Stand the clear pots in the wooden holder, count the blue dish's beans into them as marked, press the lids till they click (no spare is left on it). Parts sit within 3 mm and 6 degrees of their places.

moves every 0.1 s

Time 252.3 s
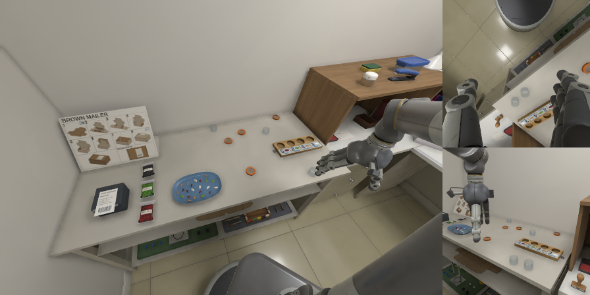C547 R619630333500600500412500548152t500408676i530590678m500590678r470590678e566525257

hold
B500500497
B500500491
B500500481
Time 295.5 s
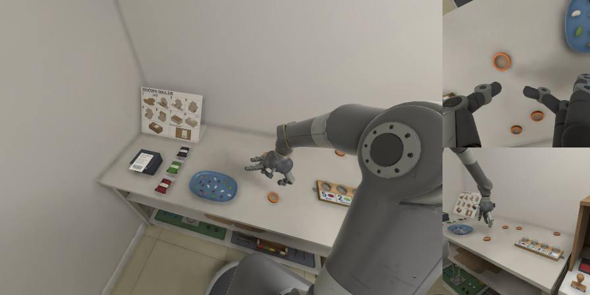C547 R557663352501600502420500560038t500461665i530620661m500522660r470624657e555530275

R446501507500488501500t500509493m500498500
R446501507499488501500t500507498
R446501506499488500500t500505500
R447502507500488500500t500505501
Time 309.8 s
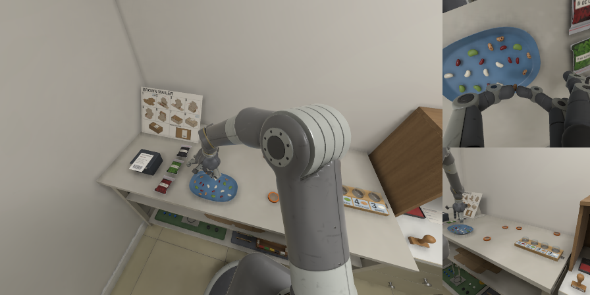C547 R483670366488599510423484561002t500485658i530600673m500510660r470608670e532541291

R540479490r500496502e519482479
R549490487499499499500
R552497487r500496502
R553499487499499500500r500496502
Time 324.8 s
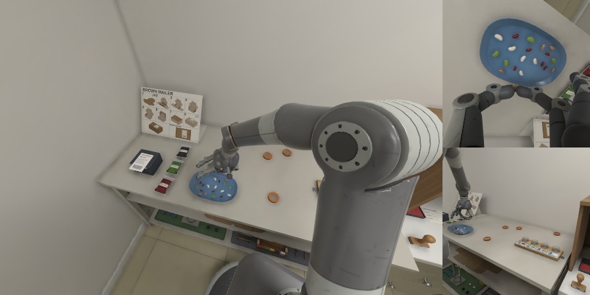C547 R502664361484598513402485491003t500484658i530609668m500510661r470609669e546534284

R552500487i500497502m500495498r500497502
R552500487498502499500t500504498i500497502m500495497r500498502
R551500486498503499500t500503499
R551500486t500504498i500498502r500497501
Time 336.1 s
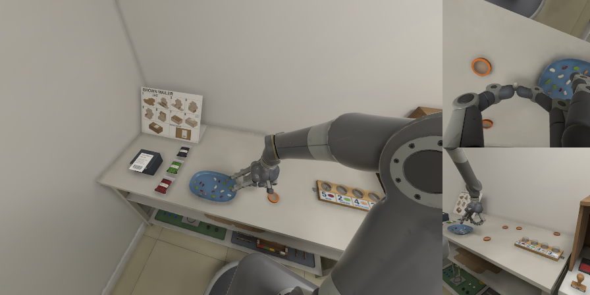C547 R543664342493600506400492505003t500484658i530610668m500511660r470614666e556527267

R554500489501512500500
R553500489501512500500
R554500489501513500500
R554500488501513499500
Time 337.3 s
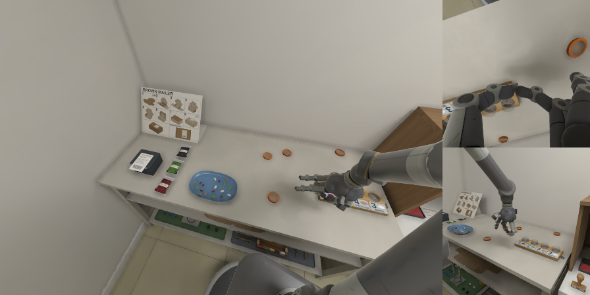C547 R615663327498599515419490558003t500484658i530610668m500511660r470614666e571527260

R553499489501512499500
R554500490501512499500
R554500495502513499500
R554500499502513498500i500499501
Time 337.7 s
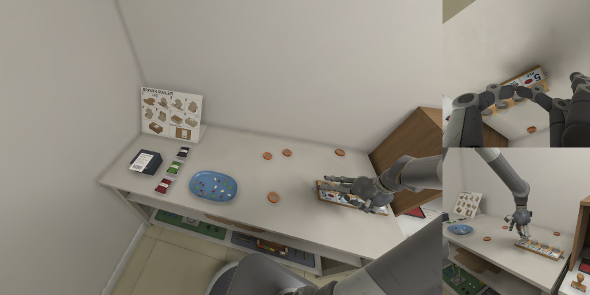C547 R639663324502599517432489573003t500484658i530610668m500511660r470614666e580531262

R553500505501512498500i500498501m500497498r500501499
R553500510501512499500t500503498i500497502m500496498
R552500515501513499500i500495503m500495498r500500499
R551500518501513498500i500495503r500500499
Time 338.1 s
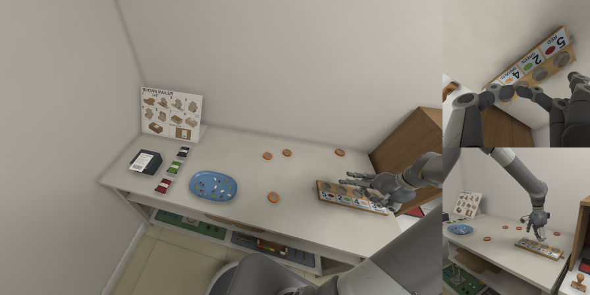C547 R662663329506598517447489584003t500485658i530606670m500510660r470610669e591538268

R550502520501512498500i500495503r500501499
R549506520501512498500i500496502r500502498
R542515517502510498500i500496502
R532524514502508498500
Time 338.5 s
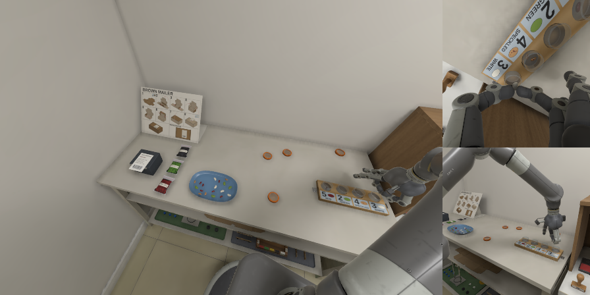C547 R682668336510598517462488592002t500485658i530601673m500510661r470606672e602549277

R517526508501505498500
R505523503
R499512501
Rm500496498
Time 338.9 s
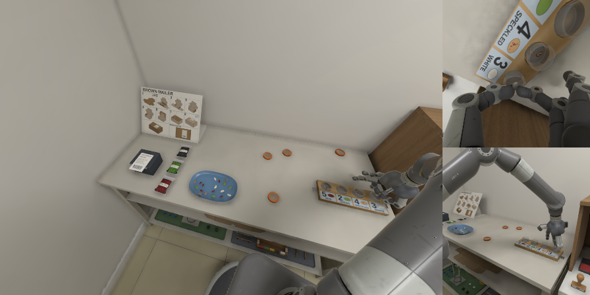C547 R686676338512598517464488593002t500485658i530600674m500510661r470605672e607556280

R499500500t500502499i500503498m500497498r500508495
Ri500506497r500509494
Ri500505497m500498499r500506496
R500499500t500501500i500499500m500499500r500499501
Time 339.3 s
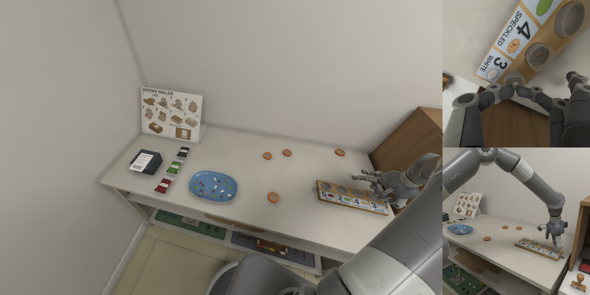C547 R685676338512598517464488593002t500485658i530605671m500510660r470612668e607556280

R500498500t500499500i500495502m500501500r500494504
R500497500t500497500m500502500
R499496500t500496500m500504500
R491494501t500493500i500507497m500509500r500505497
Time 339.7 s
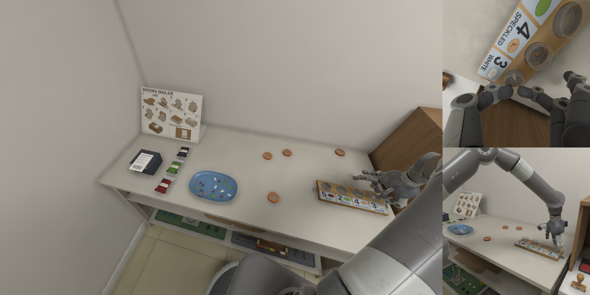C547 R685674338512598517464488593008t500482658i530601673m500513661r470606671e606555280

R481491502500499501500t500496500i500516491r500511492
R469486503500496500500i500517489r500509494
R460483503500493500500i500514490r500512490e474476495
R454482504500492500500i500509492
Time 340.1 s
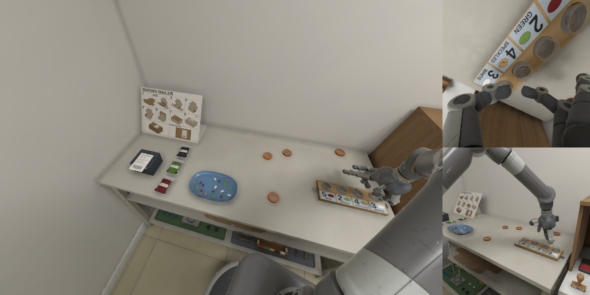C547 R670668339511598519457488590018t500479658i530620661m500520661r470618663e598547278

R451484504499491500500i500506495r500508493
R449489504499490501500
R448492504499490501500i500505496r500503498
R448495505499491501500
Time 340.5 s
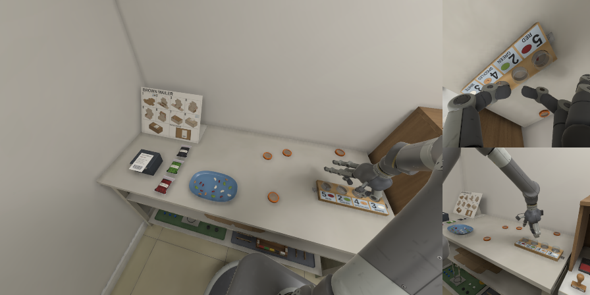C547 R648664341509598519445489583018t500478658i530624658m500520661r470624657e586538273

R447498505500491501500i500502498
R448500504500490500500
R448500504500490500500
R448499505499491501500
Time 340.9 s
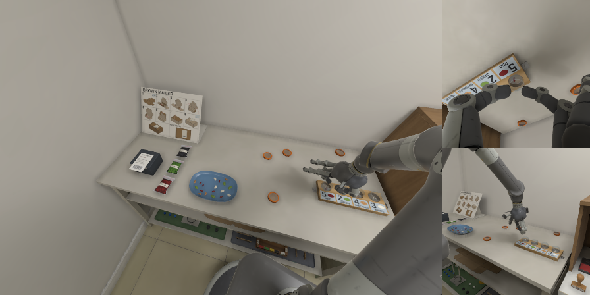C547 R624663343506598520433489574018t500478658i530625657m500520661r470625657e576532269

R447500505499491501500
R447500504500490501500
R448500504500490500500
R448500504500490500500
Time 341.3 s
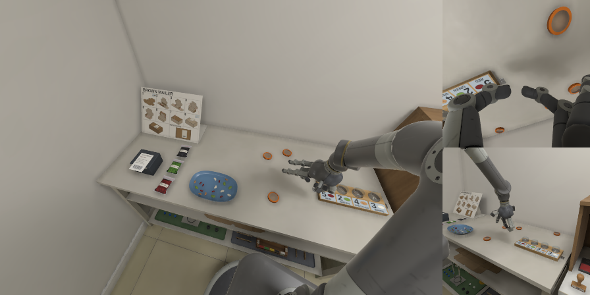C547 R601663345503598521423489563018t500478658i530625657m500520661r470625657e568529266

R448500505500490501500
R448500505499491501500
R448500504499491500500
R447500504500490500500
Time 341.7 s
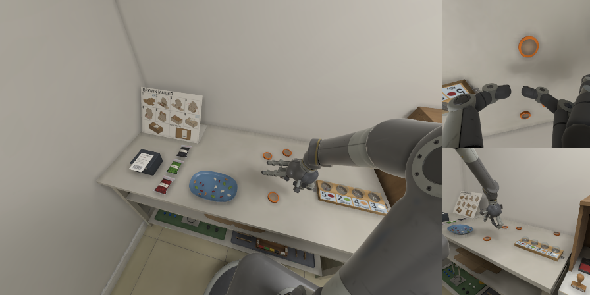C547 R578663347500598520415490551018t500478658i530625657m500520661r470625657e561527264

R447500504500490501500
R449500505500490501500
R448500506500490500500
R447500505500491500500
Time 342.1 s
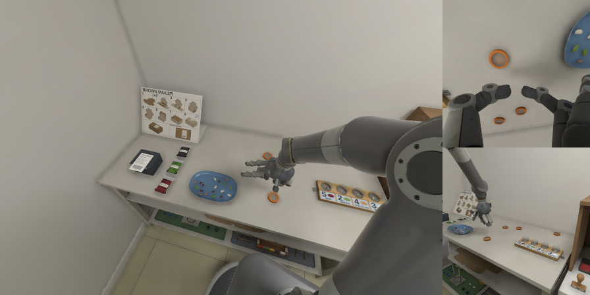C547 R554663349497598520408490538018t500478658i530625657m500520661r470625657e556526265

R447500504500491501500
R448500504500490501500
R448500505500490500500
R448500505500490500500
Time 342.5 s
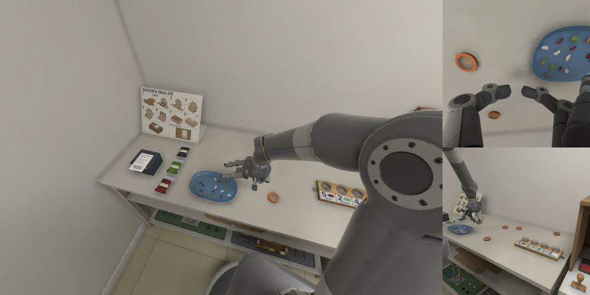C547 R531663351495598519403490524018t500478658i530625657m500520661r470625657e550527268

R448500504500490501500
R448499504500491501500
R448500504500491500500e483506511
R448500505500490500500e482507512
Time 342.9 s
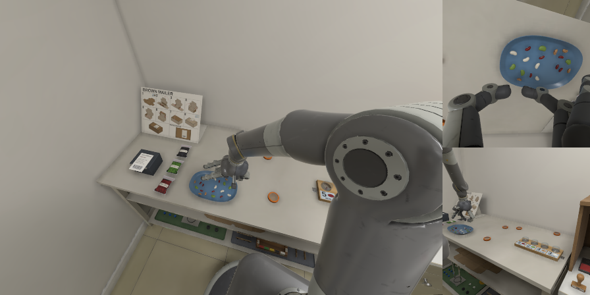C547 R508663353492598518401490510018t500478658i530625657m500520661r470625657e544529273

R448500505500490501500
R448501505501490501500
R449505504501491501500
R453517504500491500500
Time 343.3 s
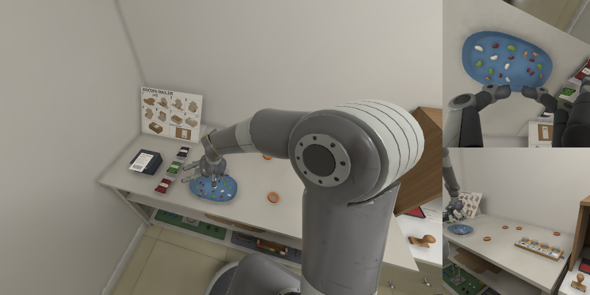C547 R485665355489598517401490495018t500478658i530625657m500520661r470625657e537533280

R461529504500491500500
R476538503500494501500
R489540501501497501500
R498534500
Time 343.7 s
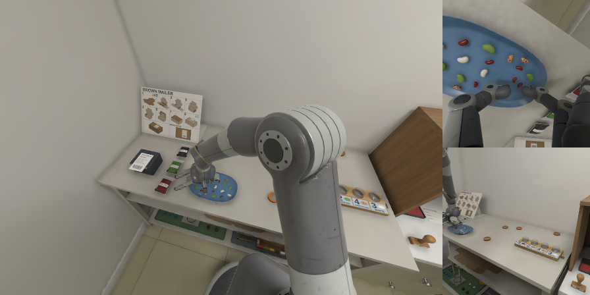C547 R475681356488598515401490487018t500478658i530625657m500520661r470625657e528542291

R501524499
R502512499
hold
hold
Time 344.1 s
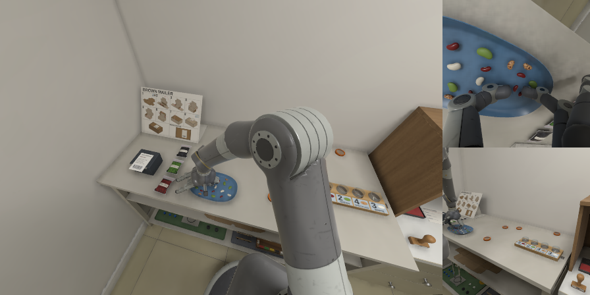C547 R476686356488598516401490487018t500479657i530625657m500520661r470625657e527545294

hold
R500501500t500504500m500495499
Rm500494499
R500502500t500504501
Rt500503501m500495500
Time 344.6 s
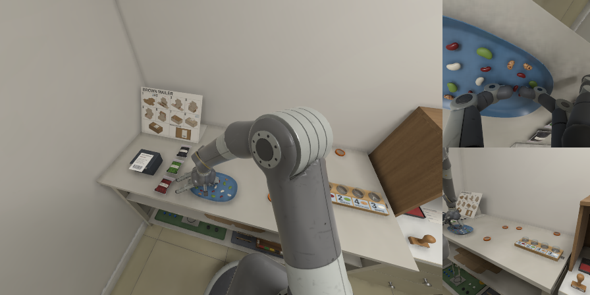C547 R476686356488598516401490487009t500482657i530625657m500515660r470625657e527545294

Rt500503501m500495500
Rm500495500
R500499500t500503500m500495500
R500496500t500503500m500496500
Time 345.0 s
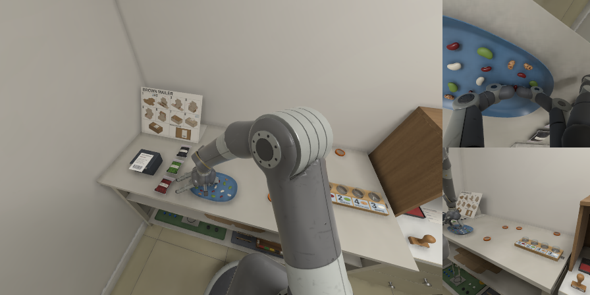C547 R476686356488598516401490487002t500485658i530625657m500510660r470625657e527545294

R500491500t500500499m500499499
R500486500t500501498i500495504m500496497r500497503
R500483500t500502498i500493506r500493506
R500483500t500503498i500493506m500495497r500493506
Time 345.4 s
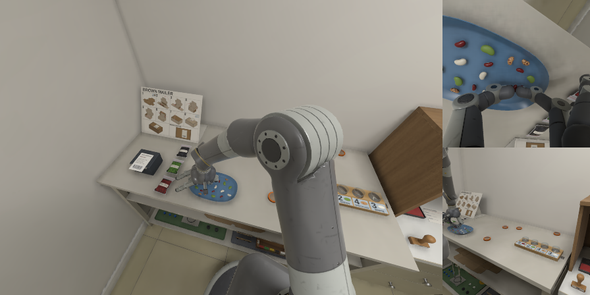C547 R476680356488598516401490487001t500485658i530621660m500509660r470622659e529542292

R500490500i500492506m500495498r500492506
R500497500i500492506r500492506
R500500500i500492506r500492506
Ri500492505r500492505
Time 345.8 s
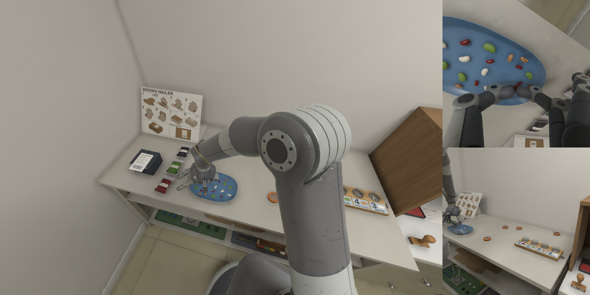C547 R476678356488598516401490487001t500485658i530612667m500509660r470612667e529541290

R500498500
R500490500i500495503r500496502
R503480500500501500500t500503499i500495503r500495503
R516474499499505500500i500495503r500494503
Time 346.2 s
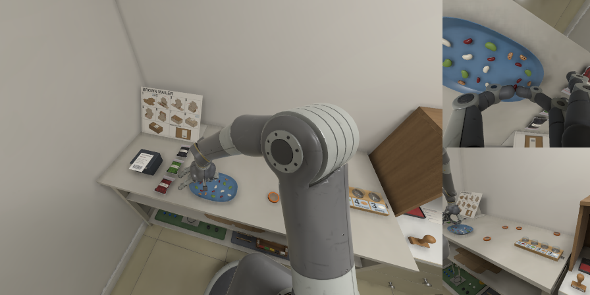C547 R476674356488598516401490488001t500485658i530605672m500509660r470606671e531539288

R530473499498509500500
R542481499498512500500
R549491499498514500500
R552498499498514500500
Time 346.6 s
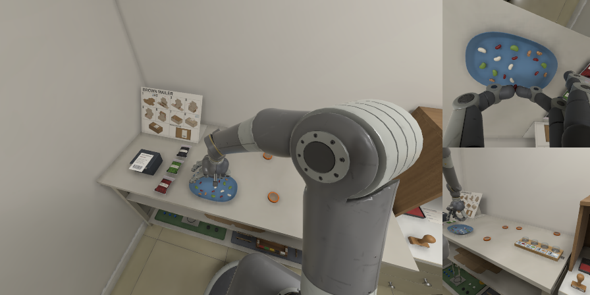C547 R493665356490598516401489505001t500485658i530601673m500509660r470600674e539533280

R554500499498513500500
R554500499498513500500
R554499499498514500500
R553500499498514500500
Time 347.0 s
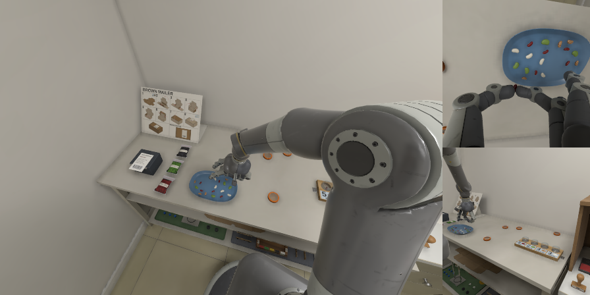C547 R517665355493599515404489526001t500485658i530601674m500509660r470600674e546530276

R553500499498513501500
R554500499498513501500
R554500499499514500500
R553500499499514500500e509499497
